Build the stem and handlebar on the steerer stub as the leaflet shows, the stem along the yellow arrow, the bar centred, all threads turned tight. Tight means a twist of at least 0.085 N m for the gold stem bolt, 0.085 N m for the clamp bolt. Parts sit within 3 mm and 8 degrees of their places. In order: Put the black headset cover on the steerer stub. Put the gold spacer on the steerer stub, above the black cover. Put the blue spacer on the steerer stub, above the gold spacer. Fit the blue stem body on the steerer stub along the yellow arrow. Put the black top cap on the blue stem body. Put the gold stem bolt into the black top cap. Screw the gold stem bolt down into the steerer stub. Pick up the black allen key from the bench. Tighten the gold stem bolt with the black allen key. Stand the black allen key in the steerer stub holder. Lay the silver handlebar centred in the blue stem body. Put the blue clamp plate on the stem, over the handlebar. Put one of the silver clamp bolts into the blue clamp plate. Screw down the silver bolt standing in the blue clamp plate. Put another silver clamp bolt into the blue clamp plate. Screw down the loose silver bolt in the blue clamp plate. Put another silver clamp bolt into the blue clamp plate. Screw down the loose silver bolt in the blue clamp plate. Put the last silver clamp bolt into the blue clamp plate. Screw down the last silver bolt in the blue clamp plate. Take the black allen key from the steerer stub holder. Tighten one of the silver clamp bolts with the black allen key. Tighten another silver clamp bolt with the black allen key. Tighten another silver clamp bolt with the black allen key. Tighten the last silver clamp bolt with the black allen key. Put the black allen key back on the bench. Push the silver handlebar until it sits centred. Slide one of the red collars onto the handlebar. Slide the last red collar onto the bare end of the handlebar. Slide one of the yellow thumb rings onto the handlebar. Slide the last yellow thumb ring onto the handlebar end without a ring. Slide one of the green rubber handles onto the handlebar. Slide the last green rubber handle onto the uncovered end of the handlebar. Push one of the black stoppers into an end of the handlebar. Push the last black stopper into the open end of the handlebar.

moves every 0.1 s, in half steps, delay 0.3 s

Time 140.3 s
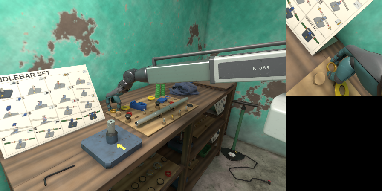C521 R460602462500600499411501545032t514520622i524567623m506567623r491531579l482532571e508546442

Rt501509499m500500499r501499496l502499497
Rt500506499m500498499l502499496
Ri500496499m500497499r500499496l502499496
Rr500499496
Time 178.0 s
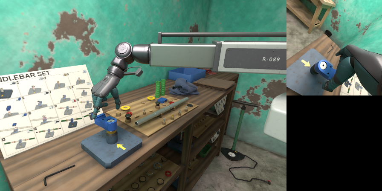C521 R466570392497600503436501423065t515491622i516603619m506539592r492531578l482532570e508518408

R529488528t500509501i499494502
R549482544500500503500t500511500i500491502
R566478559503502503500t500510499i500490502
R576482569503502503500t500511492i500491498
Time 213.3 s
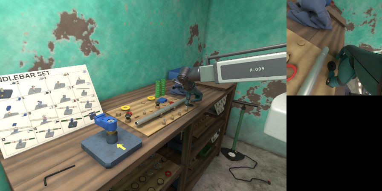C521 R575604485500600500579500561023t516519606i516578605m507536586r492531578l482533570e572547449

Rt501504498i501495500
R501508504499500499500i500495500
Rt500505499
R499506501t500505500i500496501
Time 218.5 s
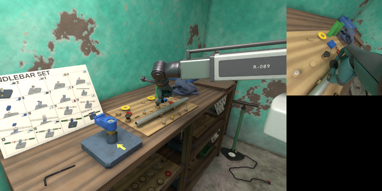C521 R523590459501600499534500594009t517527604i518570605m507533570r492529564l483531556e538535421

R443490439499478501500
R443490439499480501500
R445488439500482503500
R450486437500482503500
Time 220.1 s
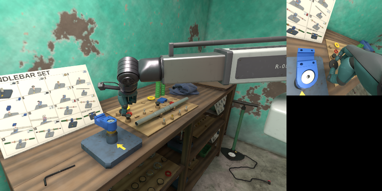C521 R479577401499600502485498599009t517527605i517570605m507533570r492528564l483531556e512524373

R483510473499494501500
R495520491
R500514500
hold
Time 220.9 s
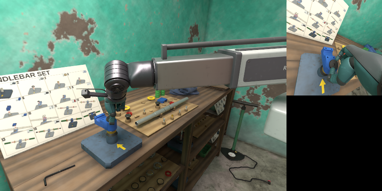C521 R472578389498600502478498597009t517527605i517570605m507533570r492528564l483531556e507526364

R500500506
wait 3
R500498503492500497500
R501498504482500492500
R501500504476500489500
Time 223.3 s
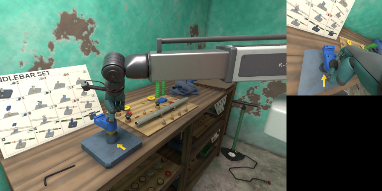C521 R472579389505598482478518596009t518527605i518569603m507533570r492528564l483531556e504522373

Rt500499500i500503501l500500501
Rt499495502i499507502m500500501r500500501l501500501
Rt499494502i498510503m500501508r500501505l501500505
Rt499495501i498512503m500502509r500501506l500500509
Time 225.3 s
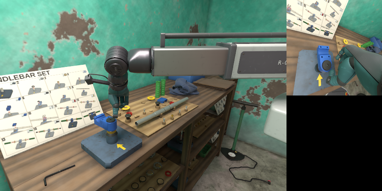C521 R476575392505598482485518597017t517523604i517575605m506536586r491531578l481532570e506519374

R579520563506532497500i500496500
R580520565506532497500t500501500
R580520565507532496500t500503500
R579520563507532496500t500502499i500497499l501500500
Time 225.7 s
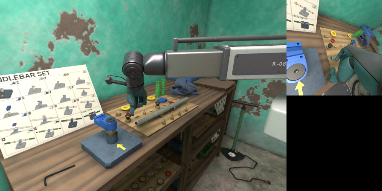C521 R495580407501599485511515598009t517528604i518567605m506536586r491531578l481532570e520523385

R579518563507532496500t500500499i500500499
R580520565507532496500i500499499
R579520563509532497500t500501500i500501500
R579520563509532497500
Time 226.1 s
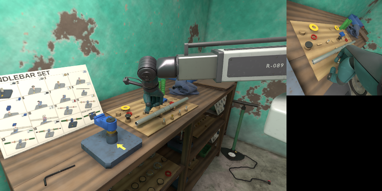C521 R511584419500599489532511594005t517530604i518564605m506536586r491531578l482532570e529527393

R579520563507532496500
R576522563509532495500
R562528552509526497500
R537538531506514497500
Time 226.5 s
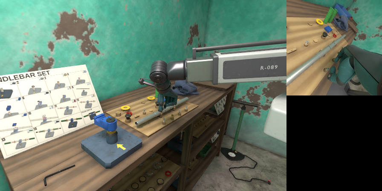C521 R530588434499600495557505582005t517531604i518565605m506537586r491531578l482532570e542532405

R516534515503506497500
R504516507
hold
hold
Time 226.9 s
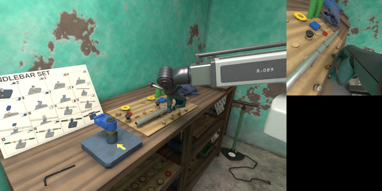C521 R540595441501600499567500574005t517531604i518565605m506537586r491531578l482532570e547539411

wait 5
R501520501t500501500i500499500
R501536501t501503499i501496498m500499497r500499497l501500498
R499526501t500503501i500497500m500500501r500500499l500500501
Rt500504500i500496499m500500501r500500501
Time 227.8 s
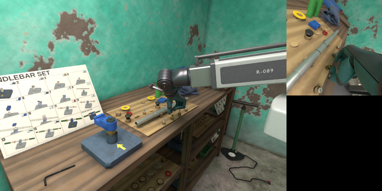C521 R540596442501600499567500574005t517531604i518565605m506537586r491531578l482532570e546541411

R501500501t500503501i500496500r500500501
Ri501496499
Rt500502500i501496499
Rt500503500i501496499
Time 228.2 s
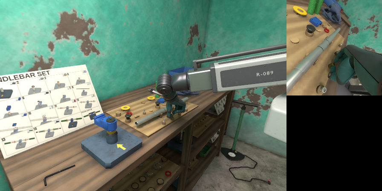C521 R539601441501600499567500574000t517534604i518561604m506536586r491531578l482532570e546544411

Rt500503500i500496499
Rt500503500i500496499
Rt500500498i500499499m500500499r500500499l501500500
Rt501502497i501497498m500499496r500499496l501500497
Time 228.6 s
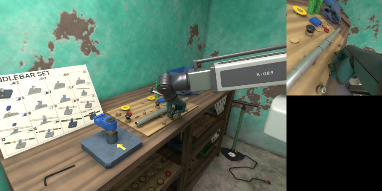C521 R540601441501600499567500574000t517538604i520556603m506536587r491531578l481532571e546543411

Rm500498496l502499496
Rt501504498i501496498m501498496r500499496
Rm501498496r500499496l502500496
Rt500504498m500498496r500499496l502500496
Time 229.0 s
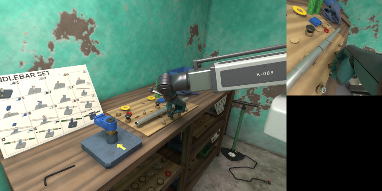C521 R540601441501600499567500574000t518538603i520555602m506536584r491531577l482532569e546543411

Rm500499496r500499496
Ri500495497m500499496r500499496l501499496
R500500503m500499496r500499496l500499496
R500492503m500499496r500499496
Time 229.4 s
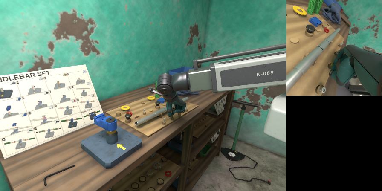C521 R540601441501600499567500574000t518538603i520555603m507533580r492530573l484531563e546543411

R500484503m500499496r500499496l500500498
R500480503m500500496r500500496l500501498
R500482503
R501488501
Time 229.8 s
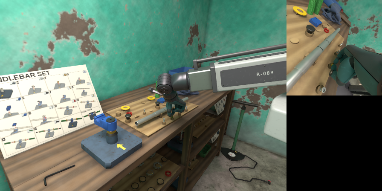C521 R540599441501600499567500574000t518538604i519555603m507532575r492528569l483530559e546542411

Rm500500498r500500497
hold
hold
R494490500494494500500
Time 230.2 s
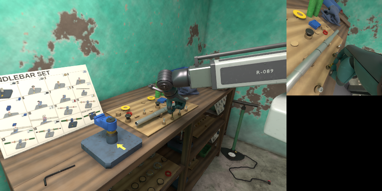C521 R540596441501600499567500574000t518538604i519555603m507532572r492528566l483531557e546540411

R487480495487486498500
R482482492483480497500
R475488488480474497500
R472490485477470496500
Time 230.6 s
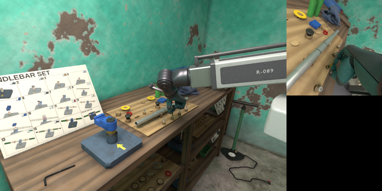C521 R539595441501600496565502576000t518538604i519555603m507532570r492528565l483531557e546537411

R472490485477470496500
R474490486477470499500
R474490486477468499500
R472490485479468498500
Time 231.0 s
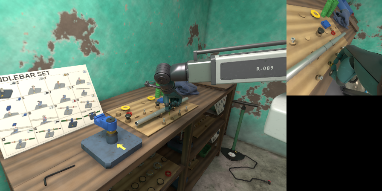C521 R533592437507598482548513587000t518538604i519554603m507532570r492528565l483531557e543533412

R469490485480468499500
R472490485480468502500
R474490484480468502500
R472490485482468501500
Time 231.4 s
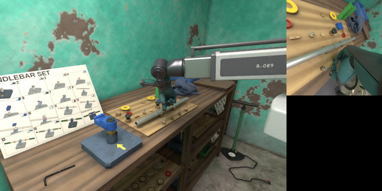C521 R527590433514594468527527592000t518538604i520554602m507532570r492528565l483531557e539530414

R472490485483466502500
R471490483483466502500
R472490482483466502500
R472490482483466505500
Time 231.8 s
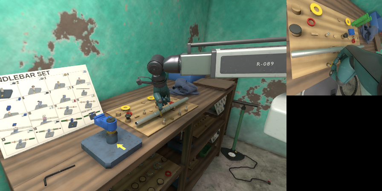C521 R521587428523589460503540591000t518538604i520554602m507532570r492528565l483531557e536527415

R474490484484468507500
R472490485486468505500
R471488483486466505500
R472488482486466508500
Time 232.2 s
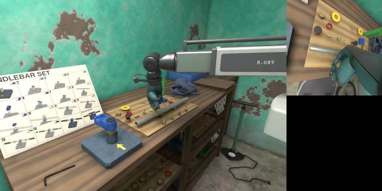C521 R515585424531584456478551583000t518538604i520554602m507532570r492528565l483531557e532525416

R474490481487466509500
R474490481488466508500
R472488482488466508500
R472488482490464510500
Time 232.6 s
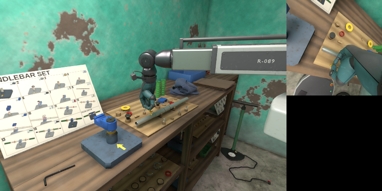C521 R509582419539582457456557569000t518538604i520554602m507532570r492528565l483531557e528523416

R472488482490464512500
R474488481490466512500
R474488481491466511500
R472488479491466511500
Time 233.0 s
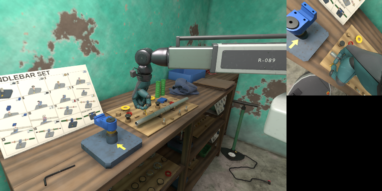C521 R503580415545581462435558549000t518538604i520554602m507532570r492528565l483531557e524521416

R472490479493466512500
R474490481492466515500
R475488482492468515500
R477488481494468514500
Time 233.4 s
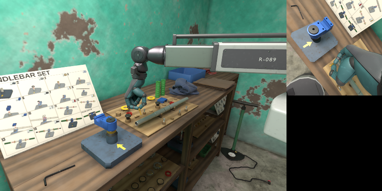C521 R496578410547583469420554526000t518538604i520554602m507532570r492528565l483531557e521519415

R475488479495466515500
R474488481495466518500
R474486481495468518500
R475486479497468517500
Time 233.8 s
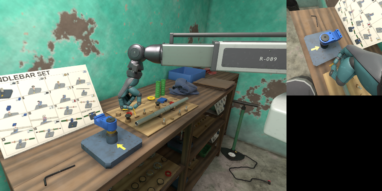C521 R491575406544587477411546501000t518538604i520554602m507532570r492528565l483531557e518518413

R475488479498468518500
R475488479497468520500
R475488482498468521500
R475488482501470521500
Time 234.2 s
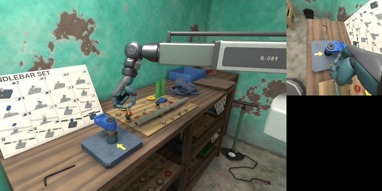C521 R484573401537592486408533477000t518538604i520554602m507532570r492528565l483531557e515517412

R477488481501470521500
R475488479499470523500
R477488481499470523500
R477490481502472523500
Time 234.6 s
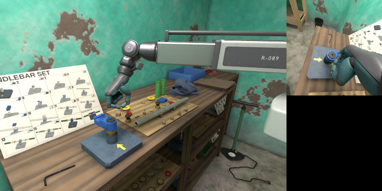C521 R478570397524597493413519455000t518538604i520554602m507532570r492528565l483531557e513516410

R478492482502474523500
R484506485501478518500
R490518493500486511500
R496514498500494506500
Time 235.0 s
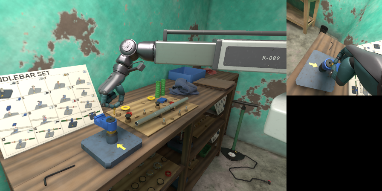C521 R472568392508600498423505436000t518538604i520554602m507532570r492528565l483531557e511516408

R499504501
hold
hold
R500500503500500494500
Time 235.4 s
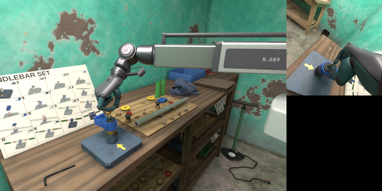C521 R470571390501600499429500430000t518538604i520554602m507532570r492528565l483531557e511519407

R503500503502500490500
R503500503503500489500
R501500501502500487500
R500500503502502487500
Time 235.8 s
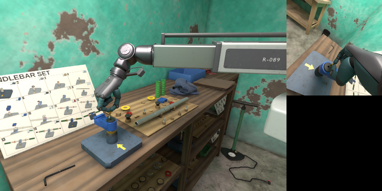C521 R470571390504600500429503430000t518538604i520554602m507532570r492528565l483531557e509519407

R500500503503502489500
R501498501503500489500
R503498503502500487500
R503500503
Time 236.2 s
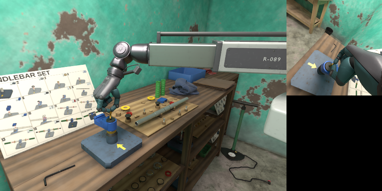C521 R470571390514599502429511430000t518538604i520554602m507532570r492528565l483531557e505517406

hold
hold
hold
R497500503500500494500
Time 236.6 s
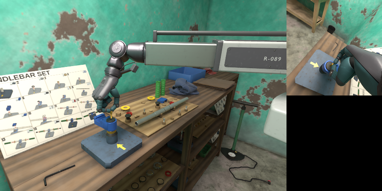C521 R471571390519598503430516431000t518538604i520554602m507532570r492528565l483531557e503517406

R494502503500500489500
R494502503502502490500
R497502503502502493500
R499502501499500496500
R499504501
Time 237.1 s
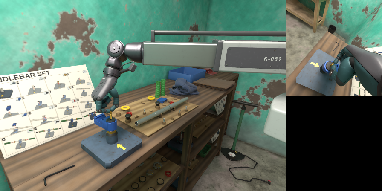C521 R470572390524597503431519431000t518538604i520554602m507532570r492528565l483531557e499517406

R500506503
R501506501
hold
hold
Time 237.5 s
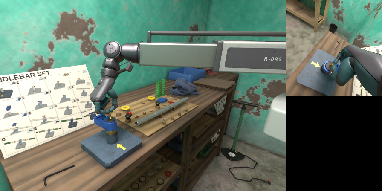C521 R470573390527596503431521431000t518538604i520554602m507532570r492528565l483531557e498518406

hold
hold
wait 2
R501506504
R501512504
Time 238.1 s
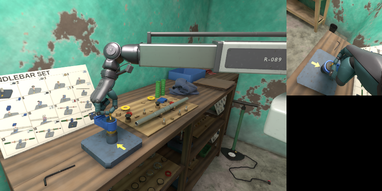C521 R470573390527596503431521431000t518538604i520554602m507532570r492528565l483531557e498518406

R500514503
R500514503
R501508501
R501502501
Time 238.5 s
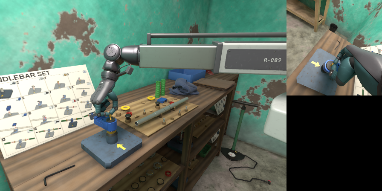C521 R470575390527596503431521431000t518538604i520554602m507532570r492528565l483531557e498520406

hold
hold
hold
Rt499502498i500498499
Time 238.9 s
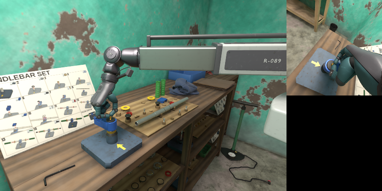C521 R470577390527596503431521431000t518538604i520554602m507532570r492528565l483531557e498521406

Rt499500500i500501500r500500499
Rt500499500r500500499
Rr499500500
Rt500497500i499503501m500500503r500500502l500500502
Rt500497500i499504501r500500503
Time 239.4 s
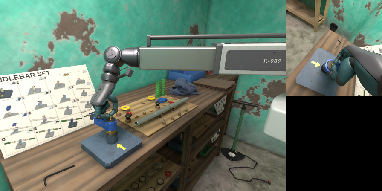C521 R470577390527596503431521431000t517538604i519555602m507532570r492528565l483531557e498521406

Rt500496500i499506502m500499507r500500505l500499506
Rt500498500m500502509r500502508l500501506
Rm500502507l500500507
Rm500502505r500502505l500502508
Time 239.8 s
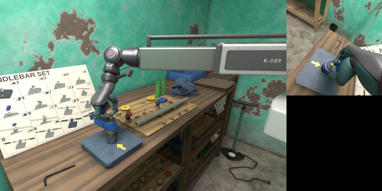C521 R470577390527596503431521431000t517535604i519557603m507532572r492528567l483531558e498521406

R500500503498496504500t500501500m500501503r499501504
R501498501497488508500m499501503l500501502
R501498501495480513500m499501503r500501501l500501502
R501498501494474517500m500501503l500500502
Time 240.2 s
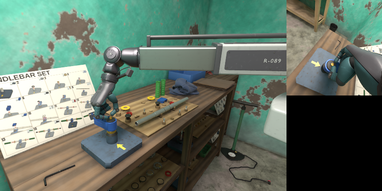C521 R470577390526596503431521431000t517533604i518562605m507534581r492530576l483531567e498521406

R501500501494472520500m500501503
R501500501494474520500m500501502
R500498503492476518500m500501502
R500498503492478515500m500501501
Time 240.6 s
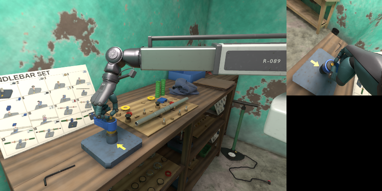C521 R470577390515599503441511420000t517534604i518562605m506535585r492532578l482532570e500522408

R501500504495484510500
R503500503498492504500
R501500501
hold
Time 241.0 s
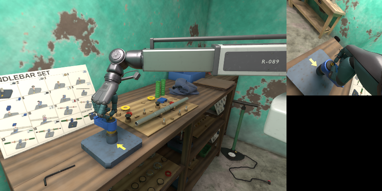C521 R469577390502600499456500410000t517534604i518562605m506536587r492532578l482532570e502524411

hold
R504498502
R507498499t500502500i500498500
Rt500505500i501495499
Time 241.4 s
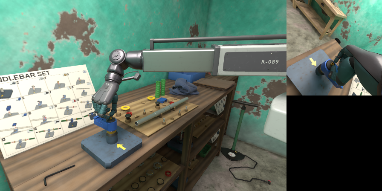C521 R469577390501600499458500409000t517534604i518562605m506536587r492532578l482532570e501524411

hold
Ri501495499
Rt500498500i500495499
Rt500498499i500499499
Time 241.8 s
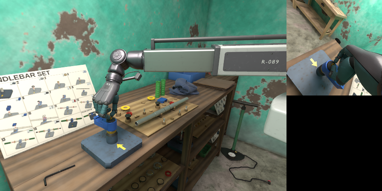C521 R470576389501600499458500409000t517537604i519558604m506536587r492532578l482532570e502524411

R501500501500508500500t500501498i500499498m500499498r500499498l500500499
R503500503500542500500t501505498i501497498m500498496r500499496l501499496
R503500506500580500500t501506498i501496498m500498496l502499496
R504500504500598500500m500498496r500499496l502500496
